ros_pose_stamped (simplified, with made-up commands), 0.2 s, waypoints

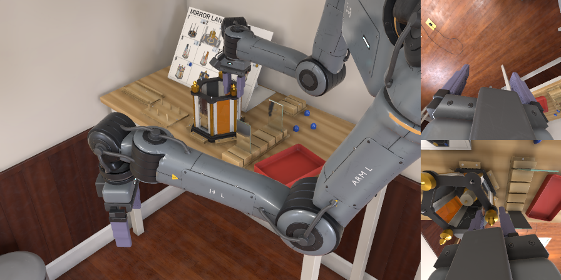R 290 -587 177, 0 0 -100, -87 49 0, 37. L 496 63 247, 0 0 -100, 0 -100 0, 94. Base. Camera 282 712 917, 6 -81 -58, -100 -5 -3
right_pose: {position: {x: 0.2900, y: -0.5870, z: 0.1769}, orientation: {x: -0.507, y: 0.862, z: 0.000, w: 0.002}}
right_gripper: {position: 0.0368}
left_pose: {position: {x: 0.4958, y: 0.0631, z: 0.2465}, orientation: {x: -1.000, y: 0.000, z: 0.000, w: 0.000}}
left_gripper: {position: 0.0940}
base: {forward: 0.0000, left: 0.0000, turn_left: 0.000}

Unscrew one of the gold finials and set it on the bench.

right_pose: {position: {x: 0.2903, y: -0.5869, z: 0.1767}, orientation: {x: -0.278, y: 0.961, z: 0.000, w: -0.002}}
left_pose: {position: {x: 0.4961, y: 0.0632, z: 0.2465}, orientation: {x: -1.000, y: 0.000, z: 0.000, w: 0.000}}
base: {forward: -0.0001, left: 0.0000, turn_left: 0.000}
